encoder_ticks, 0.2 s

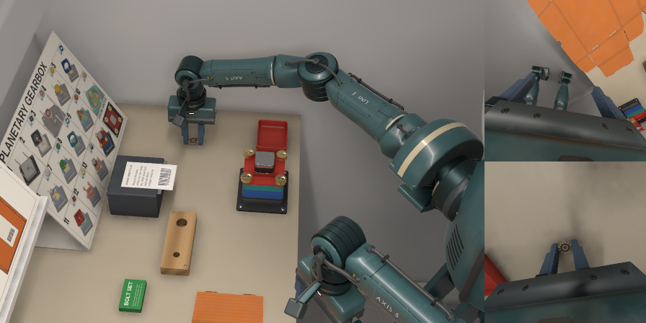R joints 65 89 -83 45 -76 77 -99, 263 -761 13, 0 1 -100, 80 -60 0, 25. L joints 113 1 -88 79 112 -96 79, 410 -73 246, 0 0 -100, 0 -100 0, 110. Torso joints 319. Base. Camera 877 372 1268, -39 -58 -72, -84 54 2
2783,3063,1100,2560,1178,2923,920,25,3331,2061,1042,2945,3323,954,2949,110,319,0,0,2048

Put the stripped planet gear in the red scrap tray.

2785,3101,1104,2617,1173,2925,941,13,3332,2062,1042,2947,3324,954,2950,110,319,0,0,2048
